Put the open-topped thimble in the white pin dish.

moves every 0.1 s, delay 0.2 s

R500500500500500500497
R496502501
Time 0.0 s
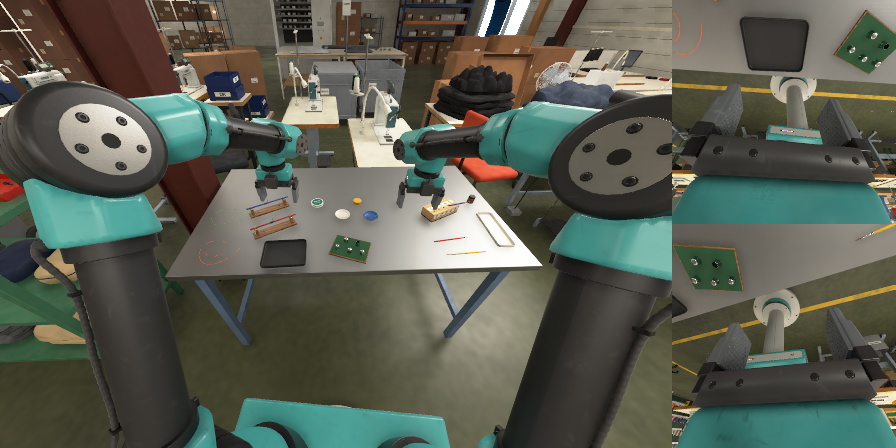C543 R563607390499600500600501492094 L455606397500600500600500492094

R491505503501499500489
R482510507503498500500
R473515510504498500489
R465521512504498500500
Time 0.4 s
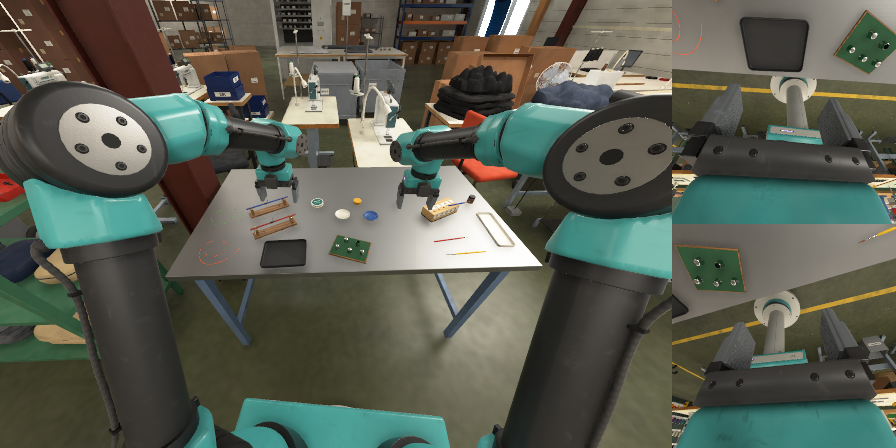C543 R559609392499600502600501494081 L455606397500600500600500492094

R461525514505497500487
R459529515506497500500
R461532515507497500486
R463535514506497500500
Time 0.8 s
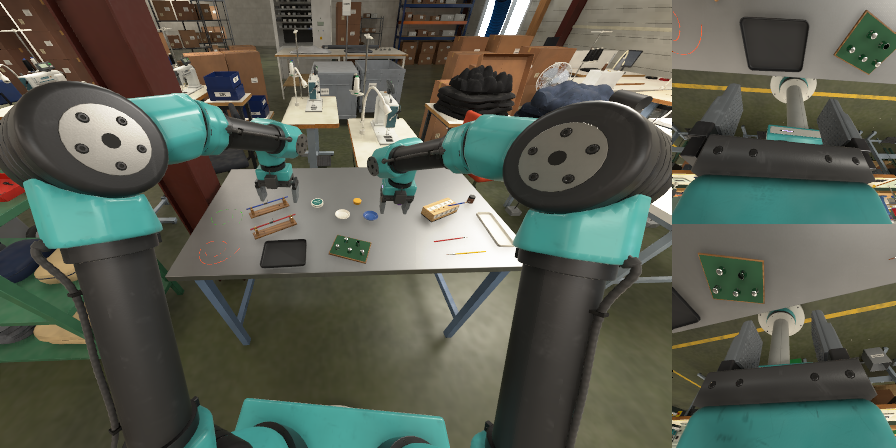C543 R542620397500600509600501497060 L455606397500600500600500492094

R465537513506496500487
R469540511506496500500
R476542509506497501495
R482541507506497501500
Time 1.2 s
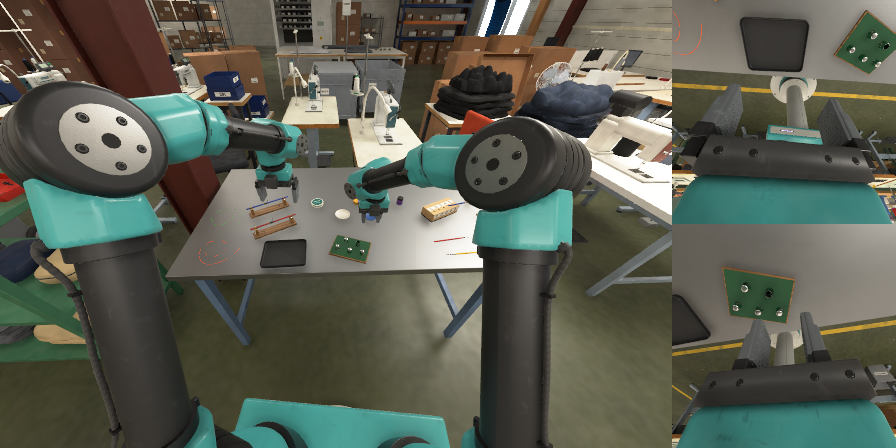C543 R527636403500598518600500503038 L455606397500600500600500492094

R489536504505498500500
R495526502503498500500
R498517501502499501500
R499511500
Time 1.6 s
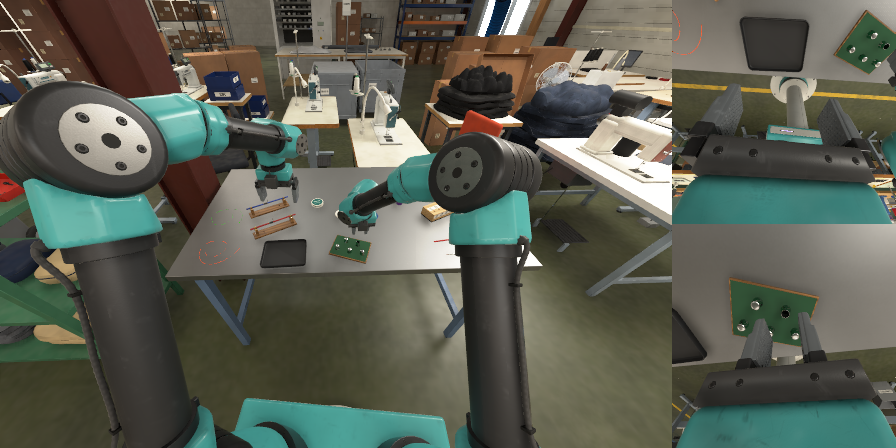C543 R522652405498597524600500506035 L455606397500600500600500492094

R500505501501500500500
R501503500
R501501500
hold
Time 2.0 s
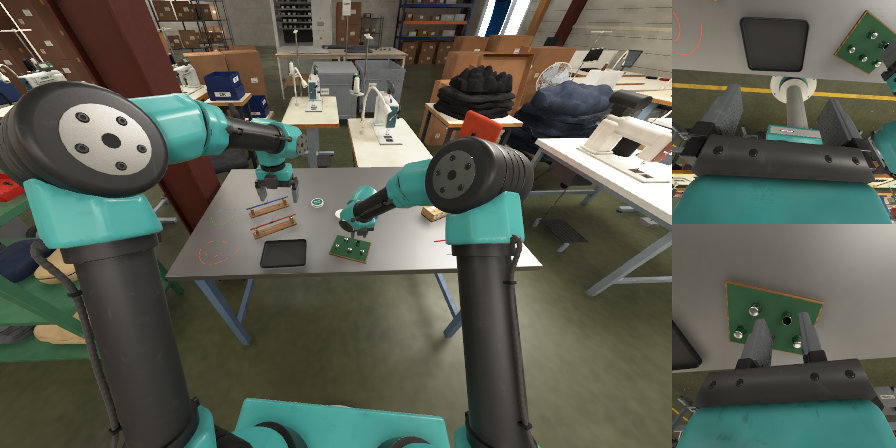C543 R522654405498597525600500506035 L455606397500600500600500492094

hold
R500501500
R500506499
R500512499501499500500
R500519499
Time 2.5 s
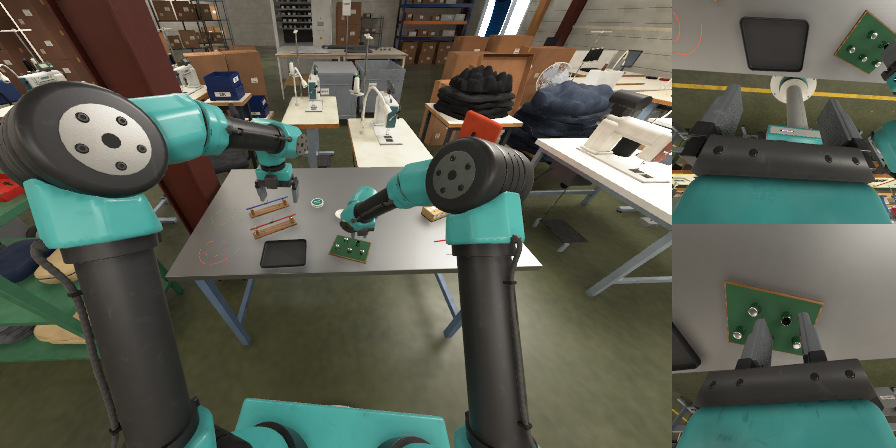C543 R522655405498597525600500506035 L455606397500600500600500492094

R500522500
R500517500
R500511500
R500507500
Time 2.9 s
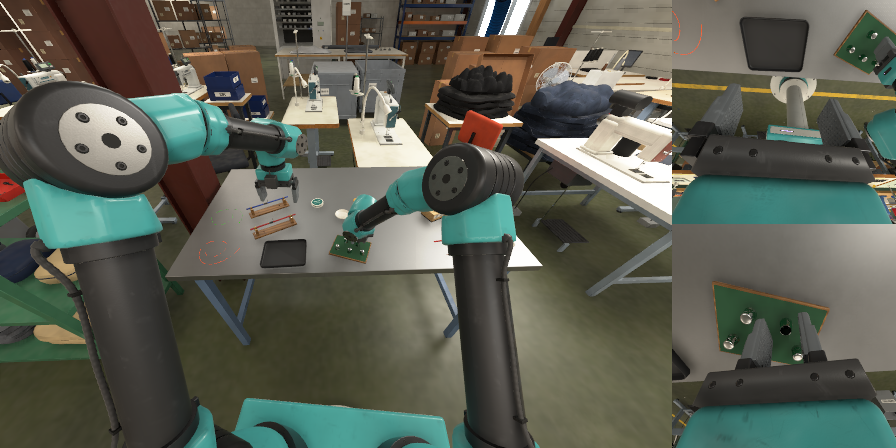C543 R522664405498596526600500507035 L455606397500600500600500492094

R501504500
R501501500
hold
R500500500500500500475
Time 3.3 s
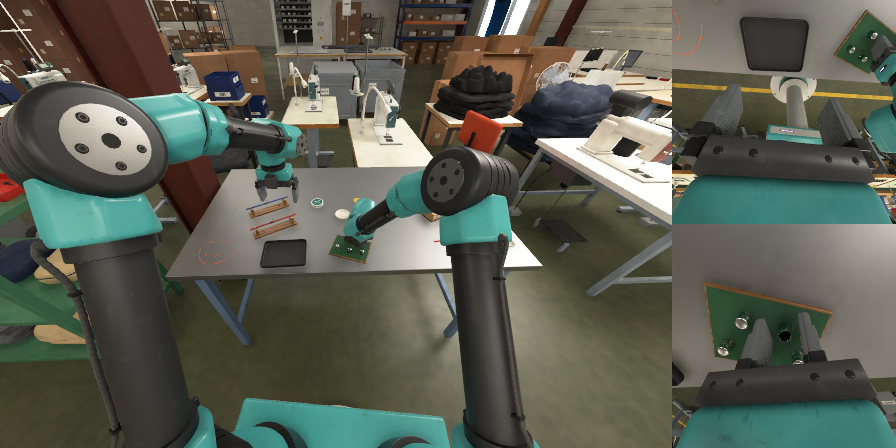C543 R522665405498596526600500507035 L455606397500600500600500492094

hold
hold
hold
hold
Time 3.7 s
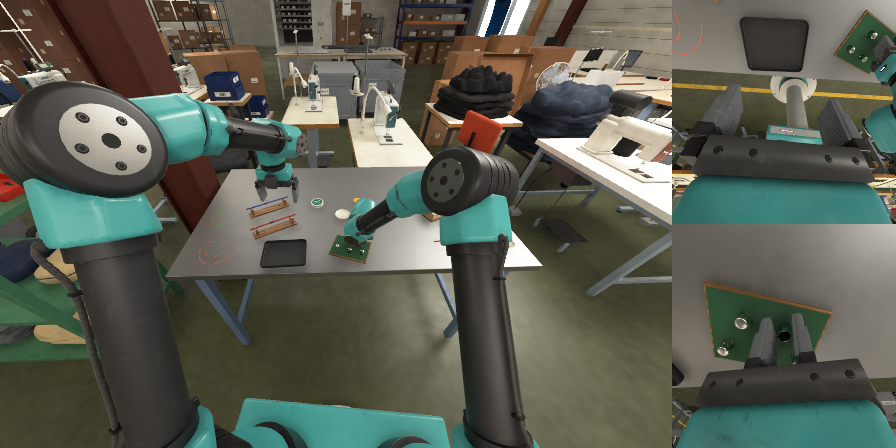C543 R522665405498596526600500507015 L455606397500600500600500492094

hold
R500500500500500500494
hold
hold
R500500500500500500504
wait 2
R500494500
R500487501
R499477502
R498472506
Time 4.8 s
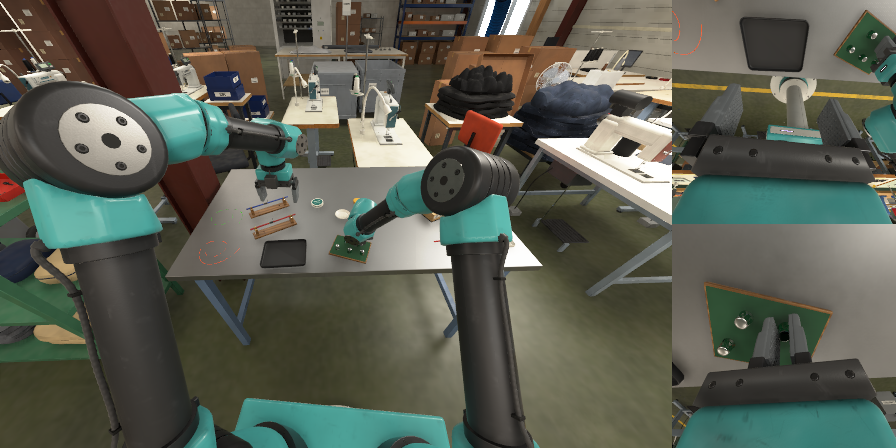C543 R522663405498596526600500507015 L455606397500600500600500492094

R494472519
R490479534
R487488544
R486496548500501499500
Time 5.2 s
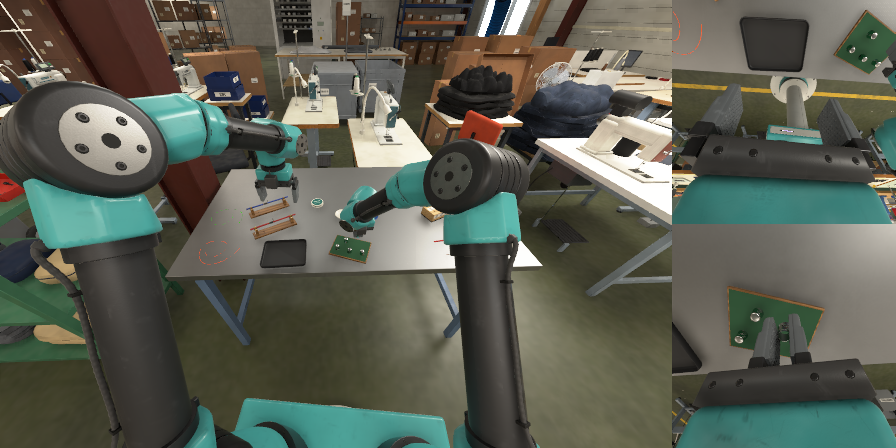C543 R520653411498596526600500507015 L455606397500600500600500492094

R486500549
R486501549
R487503546
R488505544
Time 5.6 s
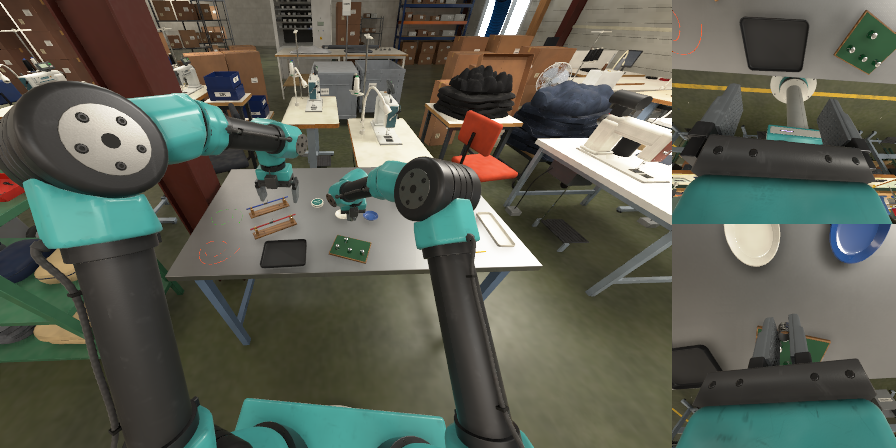C543 R514650432498597525600500507015 L455606397500600500600500492094

R490509539
R491515533
R494517522
R497515511
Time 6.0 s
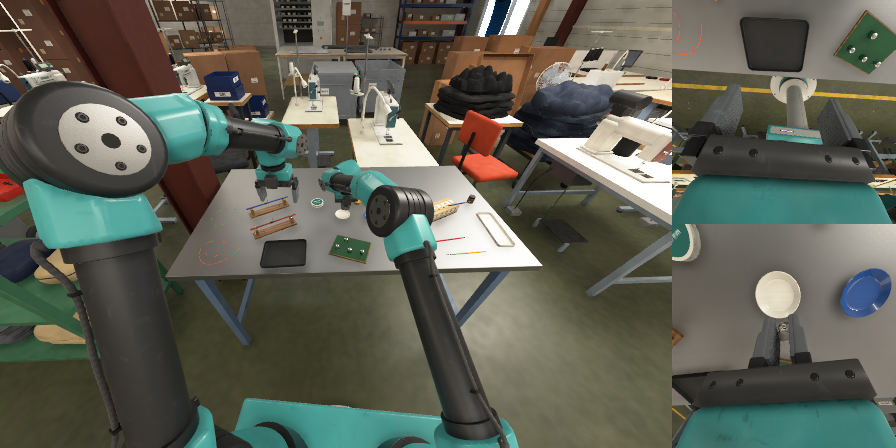C543 R509653450498597525600500507015 L455606397500600500600500492094

R499509505
R499506502500500500500
hold
hold
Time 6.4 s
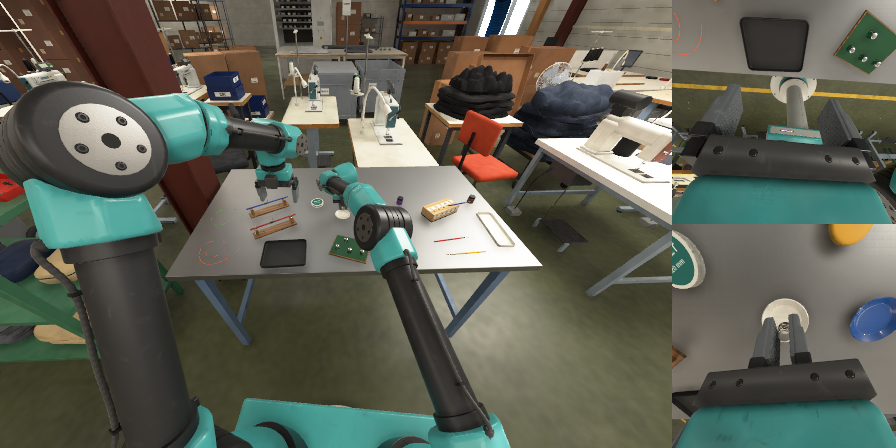C543 R507659454498597526600500507015 L455606397500600500600500492094

hold
R500505499
R499510499
R499513500
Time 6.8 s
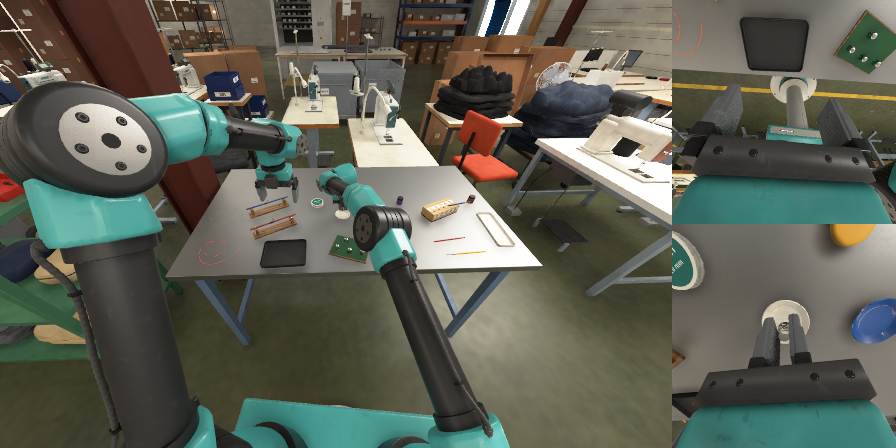C543 R507659454498597526600500507015 L455606397500600500600500492094

R500513500
R500511500
R500508500
R500505500
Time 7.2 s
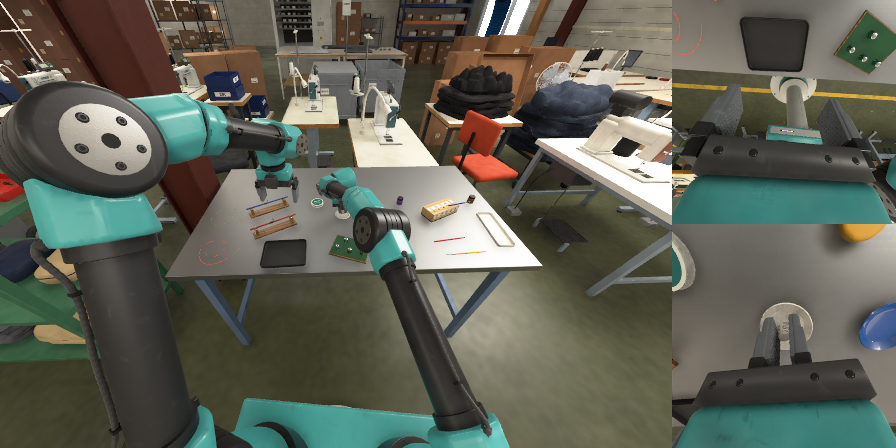C543 R507665454498597526600500507015 L455606397500600500600500492094

R500503500
R500502500
hold
hold
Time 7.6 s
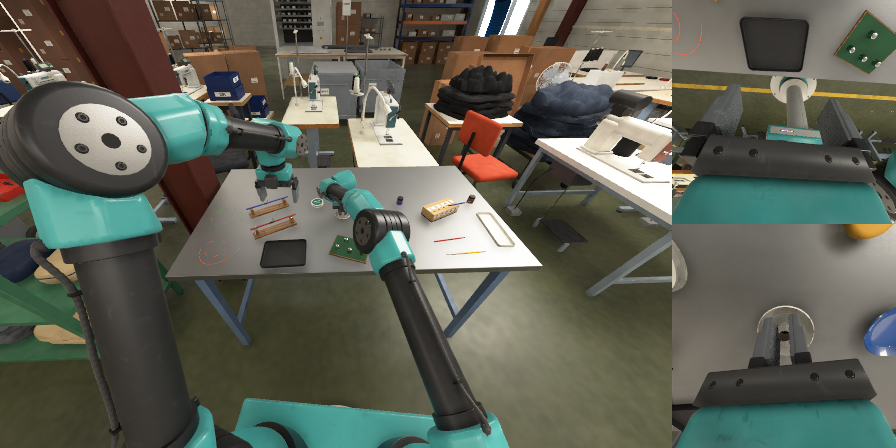C543 R507667454498597526600500507015 L455606397500600500600500492094

R500501500500500500510
R500501500500500500507
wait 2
R500497500
R500491500
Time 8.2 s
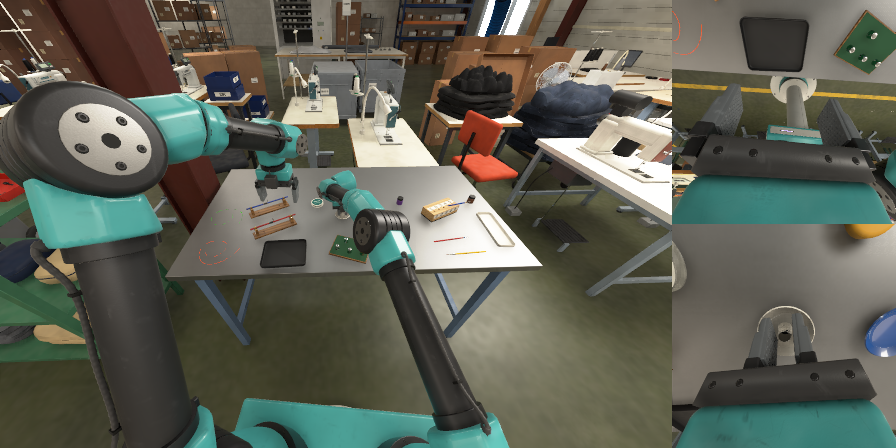C543 R507667454498597526600500507022 L455606397500600500600500492094

R500482499500500500539
R501474499
R503466495500500500540
R506462487500500500540
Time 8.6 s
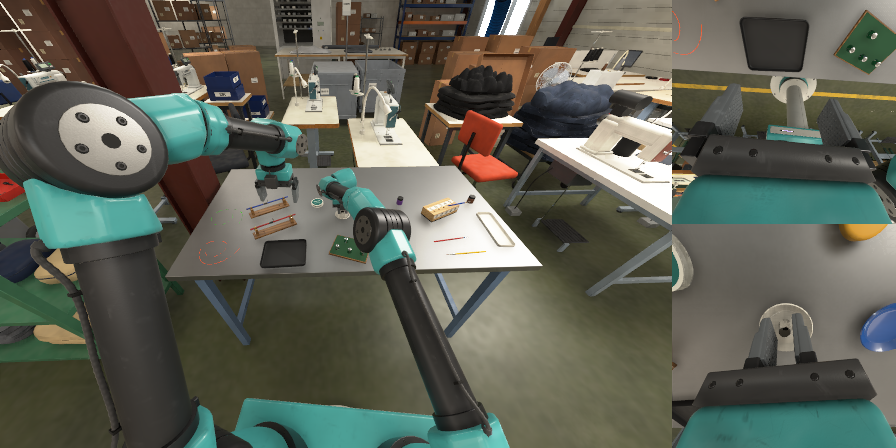C543 R507662454498597526600500507029 L455606397500600500600500492094

R510461481500500500540
R511468479500500500540
R510477482500500500534
R508483486
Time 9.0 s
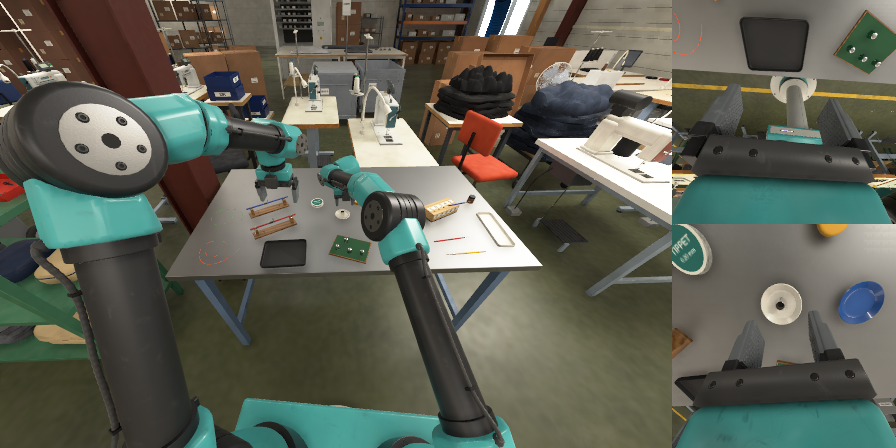C543 R510646448498596526600500507065 L455606397500600500600500492094

R505490492499500500500
hold
R500499499
hold
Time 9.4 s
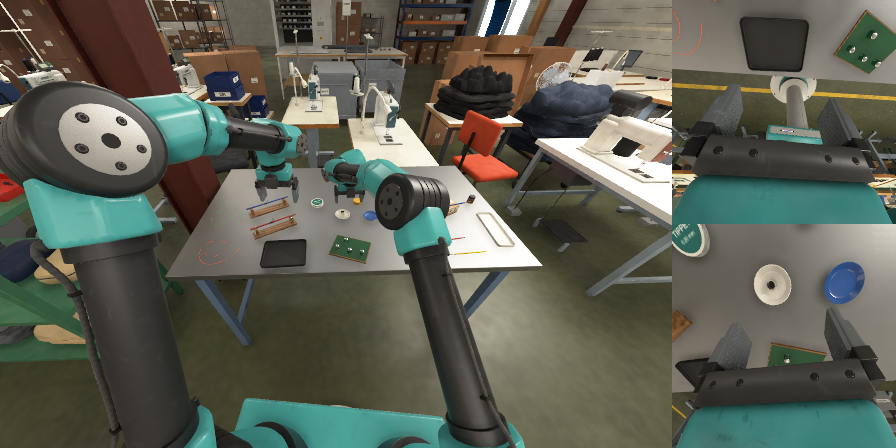C543 R513639443498597526600500507094 L455606397500600500600500492094

R500500500
hold
hold
hold
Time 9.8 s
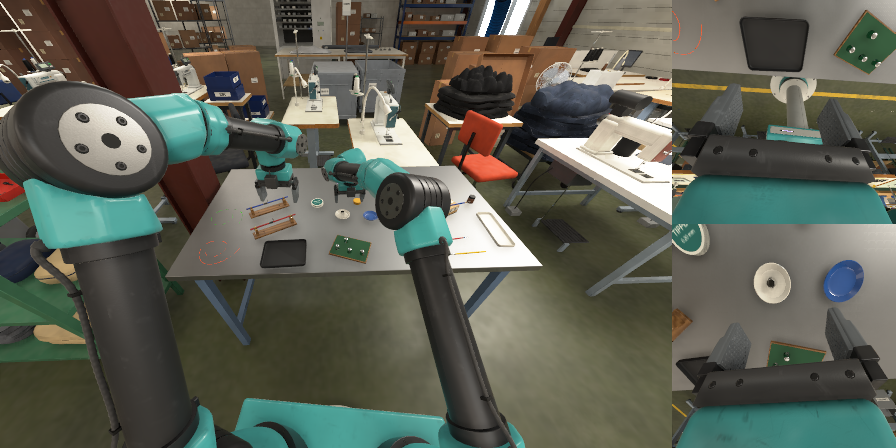C543 R513639443498597526600500507094 L455606397500600500600500492094

hold
hold
hold
hold
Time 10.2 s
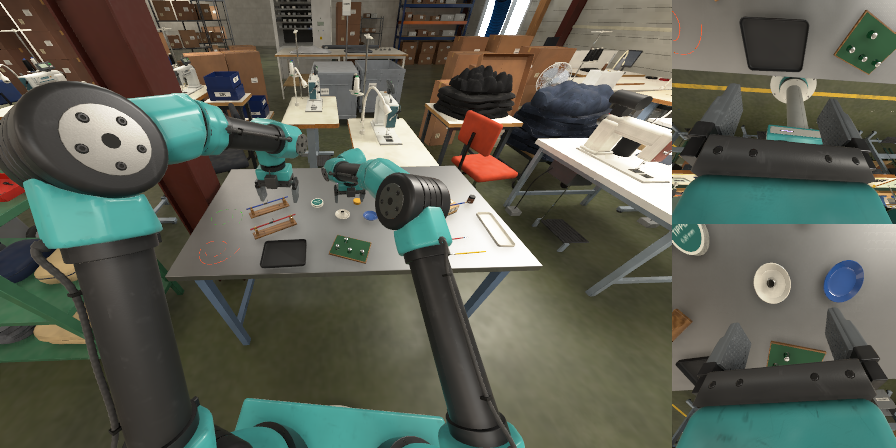C543 R513639443498597526600500507094 L455606397500600500600500492094

done
